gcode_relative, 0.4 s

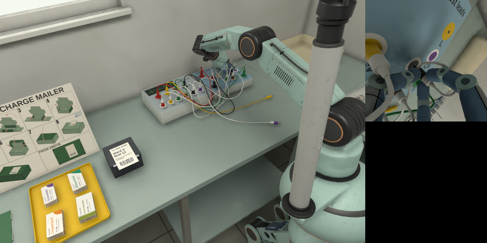R 645 -143 92, -3 -72 -70, -6 -69 72, 11, tips 0 -17 147, 11 3 145, -11 2 145. Base. Camera -297 667 785, 67 -35 -65, -51 -86 -6

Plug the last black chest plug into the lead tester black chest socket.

G91 G1 X0.4 Y0.9 Z-6.0 A0.0 B0.0 C0.0 S0.0
